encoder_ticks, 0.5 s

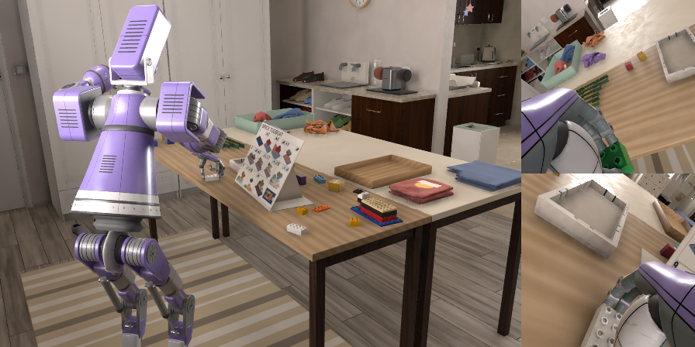R joints 83 3 -73 54 22 -95 108, 603 -61 826, 0 0 -100, 52 -85 0, 57, tips 15 11 124, 24 83 125, 6 83 125, -10 41 63. L joints 116 45 -74 63 91 -70 -13, 654 276 1122, 0 0 -100, -87 50 0, 26, tips 15 -27 124, 24 -67 125, 6 -68 125, -10 -43 56. Torso joints 454. Base. Camera -1394 -823 1498, 92 24 -30, 24 -97 -3
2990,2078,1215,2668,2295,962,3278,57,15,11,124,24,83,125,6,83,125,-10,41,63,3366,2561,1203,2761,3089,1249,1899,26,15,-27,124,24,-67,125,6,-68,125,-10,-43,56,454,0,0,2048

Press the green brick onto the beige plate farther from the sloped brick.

3077,2189,1228,2874,2369,901,3146,43,16,34,121,23,71,124,6,70,123,-10,42,57,3367,2561,1203,2761,3089,1249,1900,11,19,-57,113,22,-52,120,6,-54,120,-10,-43,56,454,0,0,2048
